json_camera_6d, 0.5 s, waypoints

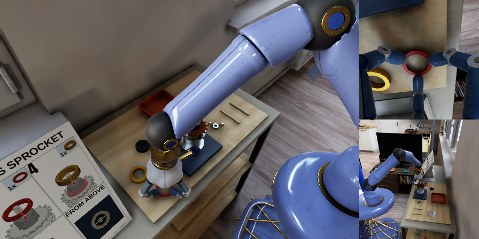R -40 190 654, -4 67 74, 6 74 -67, 39, tips 0 -31 133, 22 12 132, -24 12 132. Camera 635, 2 -66 -75
{"arm": {"position": [-0.040, 0.190, 0.654], "rotation": [0.997, -0.021, 0.072, 0.063, 0.744, -0.666], "gripper": 0.039, "thumb": [0.000, -0.031, 0.133], "index": [0.022, 0.012, 0.132], "middle": [-0.024, 0.012, 0.132]}}

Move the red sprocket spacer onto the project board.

{"arm": {"position": [-0.041, 0.194, 0.658], "rotation": [0.997, -0.022, 0.071, 0.063, 0.745, -0.664], "gripper": 0.039, "thumb": [0.000, -0.031, 0.133], "index": [0.022, 0.013, 0.132], "middle": [-0.025, 0.012, 0.132]}}
